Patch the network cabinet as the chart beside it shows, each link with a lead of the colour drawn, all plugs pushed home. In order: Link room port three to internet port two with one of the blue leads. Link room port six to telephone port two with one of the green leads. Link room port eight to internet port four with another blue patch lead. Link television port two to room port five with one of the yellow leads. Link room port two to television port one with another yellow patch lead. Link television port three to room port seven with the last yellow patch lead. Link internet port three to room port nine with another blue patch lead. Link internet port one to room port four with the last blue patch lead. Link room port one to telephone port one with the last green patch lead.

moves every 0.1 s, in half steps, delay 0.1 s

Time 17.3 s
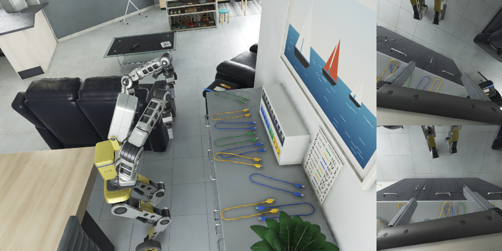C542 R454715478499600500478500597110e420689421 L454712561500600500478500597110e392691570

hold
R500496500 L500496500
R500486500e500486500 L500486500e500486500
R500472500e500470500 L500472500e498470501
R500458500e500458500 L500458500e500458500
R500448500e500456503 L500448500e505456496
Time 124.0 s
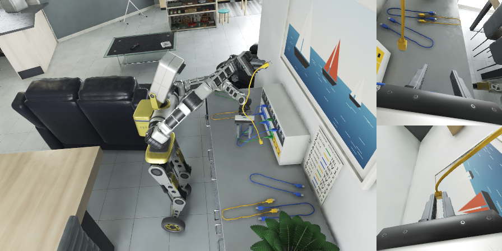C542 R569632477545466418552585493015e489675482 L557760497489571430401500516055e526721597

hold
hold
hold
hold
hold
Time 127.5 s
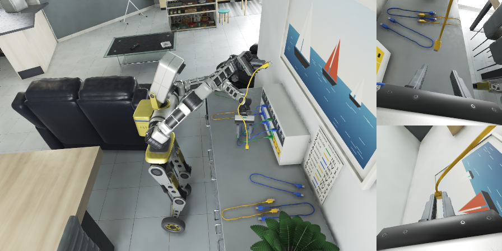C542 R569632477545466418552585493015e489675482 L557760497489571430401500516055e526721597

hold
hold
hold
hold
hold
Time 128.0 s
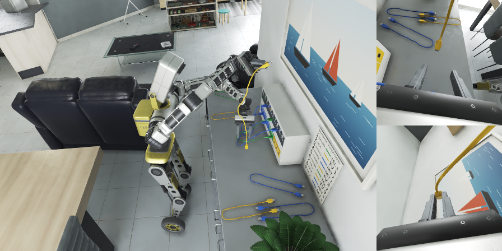C542 R569632477545466418552585493015e489675482 L557760497489571430401500516055e526721597

hold
hold
hold
L503500466497498497485
L505500434495496494500
L503500425496496493500
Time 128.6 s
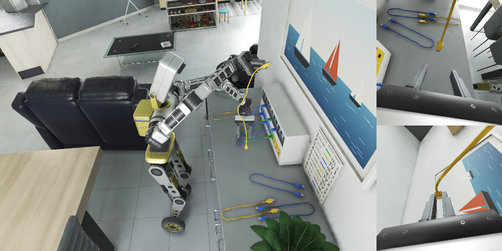C542 R569632478545466418552585493015e489675483 L558760493490570429401501515040e527721592

L503500441498498494500
L500500456
L499500467
L498498481
hold
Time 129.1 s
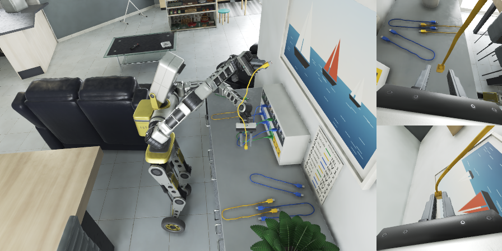C542 R569632477545466418552585493015e489675482 L558760479493569428401505514040e527721582

L500500500
hold
L500500500500498500460
L500500500
hold
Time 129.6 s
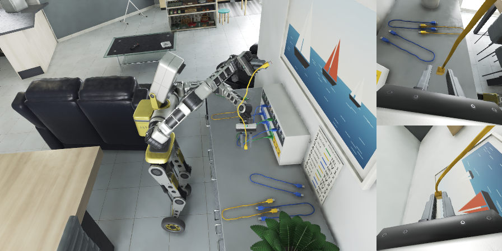C542 R569632477545466418552585493015e489675482 L558760479494569428401505513015e527721582

hold
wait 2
L501496517508508491500
L502492537517516480500e499466508
L505486553525524471500
L505484563532528466500
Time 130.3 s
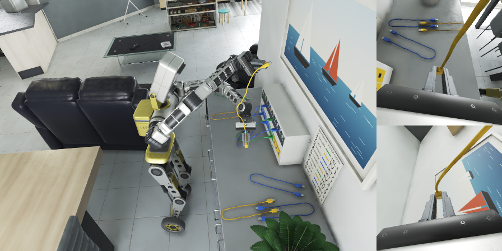C542 R569632477545466418552585493015e489675482 L558759484496575434403513521015e527716584

L505484569535530464500
R500504500503500500500 L506482570536532462500
R500530503513496503500 L508482569535532464500
R501562504524490504500 L509480568535530464500e485450520
R499594506535486508500 L508480566535530464500e482448522
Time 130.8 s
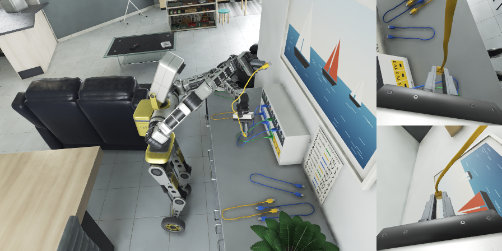C542 R569637478547471417551586499015e490674480 L560755502509591460422532554015e524703590

R497614505543484508500 L509478568533530462500
R496624508547482510500e510512450 L509478568533530462500
R499626511547482510500e513520450 L510478569535530464500
R497624513547482510500e518528449 L511476566535530464500
R497624513549482509500e514526447 L509476565535530464500
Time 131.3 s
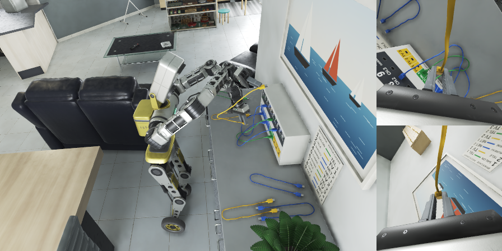C542 R569667480561508421541581541015e492678466 L562749520534592483453532582015e518693598

R499622514547482510500e505516449 L511474564535530464500
R497622515547482510500e502518449 L511474564535530464500
R496624517547482510500e507534442 L509472565533530462500
R496624517547482510500e513552437 L510474562533530462500
R497620518547482510500e513560437 L508476550529524469500
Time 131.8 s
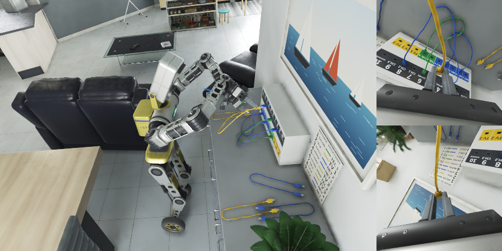C542 R568701484570544444525558578015e494687451 L565741538562578496488514598015e511686609

R497620518547482510500e507566437 L506482539522518477500
R495620519547482510500e503574435 L502490522513510487500
R495616519546482509500e500584438
R501612517542484507500 L500500500
R507606515536486506500
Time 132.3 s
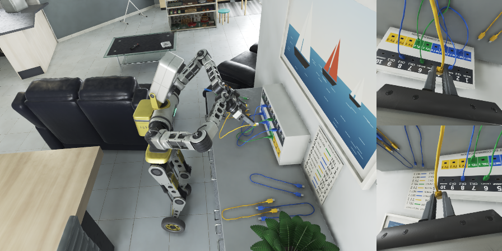C542 R566732489572566480508521598015e495707435 L566738544573568499501501600015e509685613

R517596512528488505500
R526588510518492503500
R535580505510496502500
R541574502506498501500
R545570501503498500500e513534515
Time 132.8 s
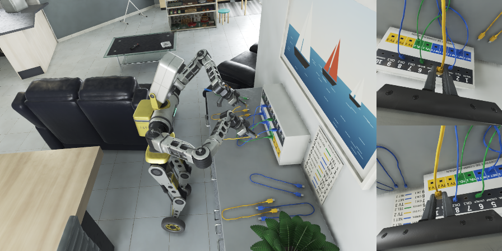C542 R573756492570571499500501600015e496722432 L566738544573569499500502600015e509685613

R545566501e514526520
R544560503
R541558502
R538552502
R534548503
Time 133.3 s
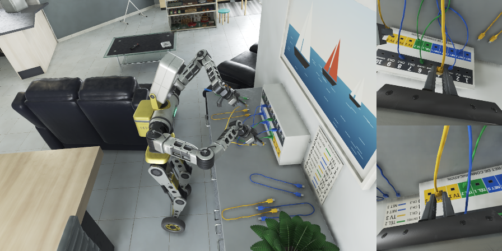C542 R584773493570571500499501600015e500730438 L566738544573569499500502600015e508686613

R529540504
R523530502
R511516501
R503504500
hold
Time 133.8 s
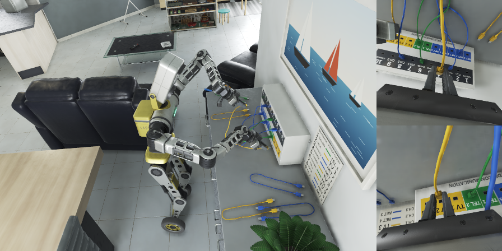C542 R590781493570571500499501600015e501734442 L566738544573569499500502600015e508686613

hold
hold
hold
R515498496
R529496491
R531496493
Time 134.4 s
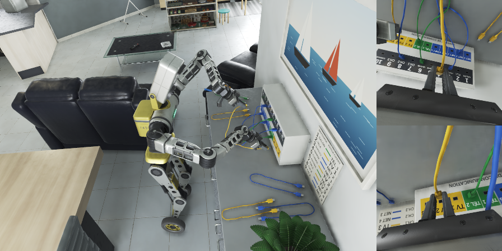C542 R592781493570571500499500600015e502734444 L566738544573569499500502600015e508686613

R526498497
R521498501e507494518
R516500500e508492516
R513502500
R513502500
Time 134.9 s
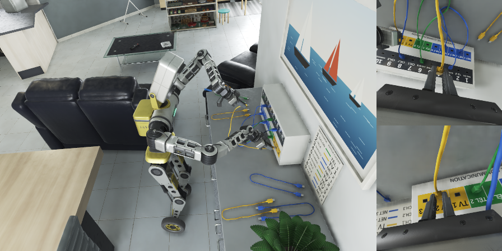C542 R598781492570571500499501600015e504733448 L566738544573569499500502600015e509685613

R513498500
R514500499498502501500
R520500499
R526500500
R530500499
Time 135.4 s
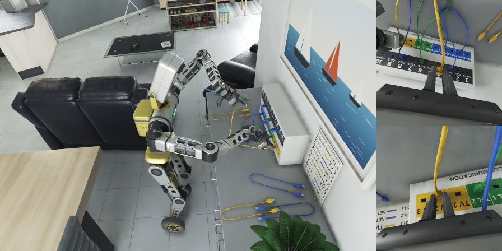C542 R601781492569572499500501600015e505733452 L566738544573568499500502600015e509685613

R530500499
R532500497
R533500499
hold
R531500500502500493500
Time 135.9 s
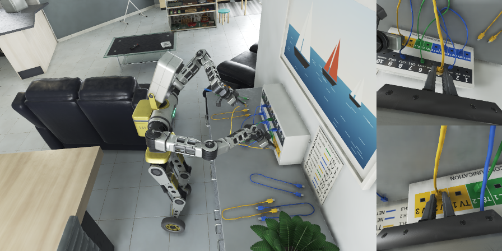C542 R602781492568573499500502600015e505733454 L565738544573568499500502600015e509685613

R523500499
R512500498
R506500498
R502500499
hold
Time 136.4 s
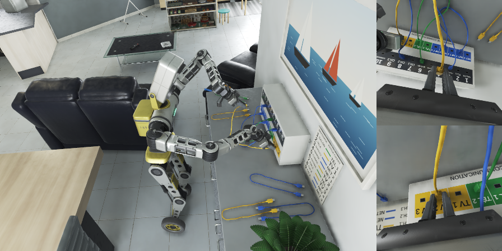C542 R602781492569572499500501600015e505733451 L566738545573569499500502600015e509685613

hold
R508500501
R511500501500500500500
R508500501
R503500500499500498515
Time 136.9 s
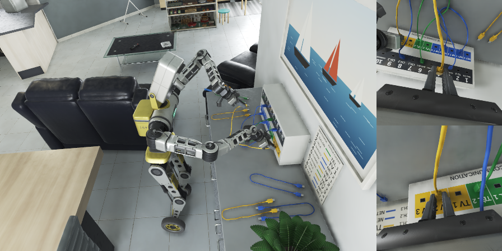C542 R602781492569572499500501600015e505733452 L566738544573568499500502600015e509685613

hold
hold
hold
R497498500
R490488500
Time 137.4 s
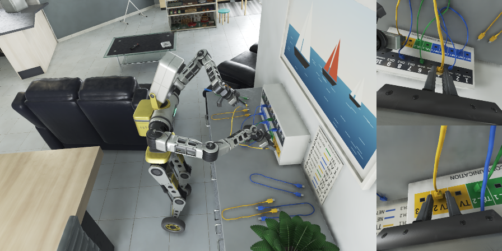C542 R602781492570572499500502600030e505733451 L566738544573569499500502600015e509685613

R482472500 L505504496
R469456500 L522524477
R460446499e488468463 L541544458503500500500
R455436499e487460462 L553548464
R452428498e485460463 L556540480
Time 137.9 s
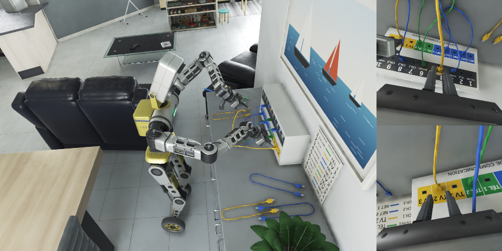C542 R595770492570571499500501600030e502726443 L572744539572569500500500600015e514688605

R447426502e483458467 L556536495
R446422501 L557532497e517524483
R447424495500500500500 L557534497e519524482
R445420491502500496500 L553528498e516520482
R446424482502500493500 L533520499
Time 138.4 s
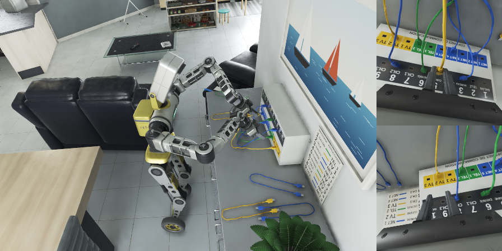C542 R581750492570571499500501600030e497715434 L587754537572569500500500600015e519695599

R448424475502500490500
R454434473501500489500
R465450477500498490500 L497500500
R484472487
R496492495
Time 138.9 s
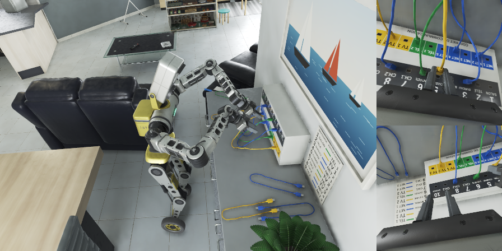C542 R569733486576564501499500600030e489711425 L590755537573569499500500600015e520696599

hold
R500500500
L503500500
L515498506498500501500
L528494508498500504500
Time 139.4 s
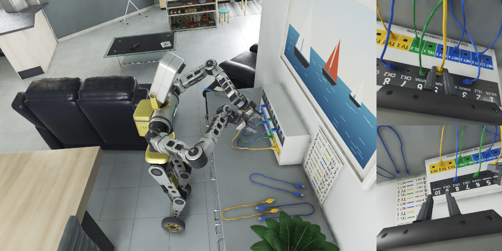C542 R569733485576565501499500600030e489711425 L591755537572569499500501600015e520696599

L532496507
L527498501
L520500499
L517498499
L514500501
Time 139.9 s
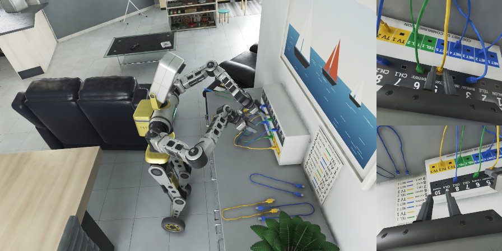C542 R569733486576565501499501600030e489711425 L598755538571570499500501600015e521698597

L513500500
L513500500
L513500500
L518500500
L527500501
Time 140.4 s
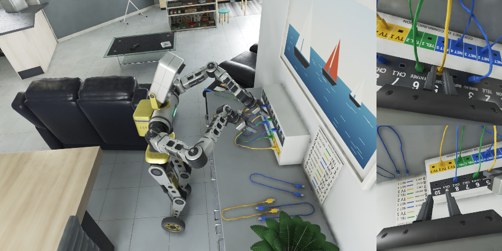C542 R569733486576564501499501600030e489711425 L601755538571570499500501600015e522700596

L530500501
L533500502
L535500502
L530500501
L530500501501500494500e502500490
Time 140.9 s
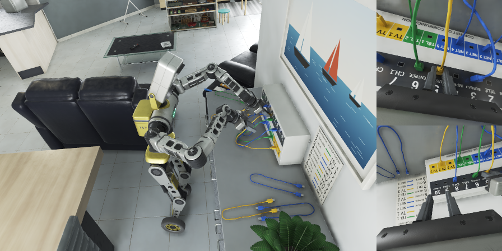C542 R568732486577564501499501600030e489711425 L602754538570572500500501600015e522701594

L527500501e502498490
L518500500e499496498
L508500501
L501500502
L497500500
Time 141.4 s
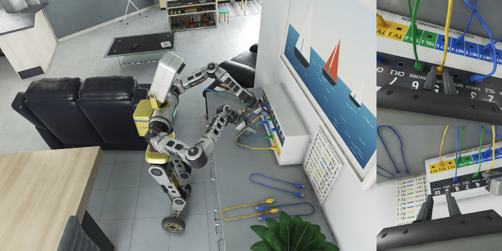C542 R569733486576565501499501600030e489711425 L602755538571570500500501600015e522699595

L497500500
hold
hold
L506500501
L510500500
L508500501
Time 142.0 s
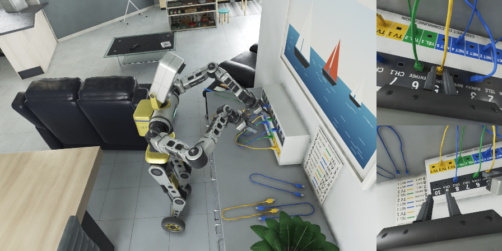C542 R569733486576565501499501600030e489711425 L602755538571570500500501600015e522700595

L503500500499500498515
hold
hold
hold
R496500495500502497500 L497498500
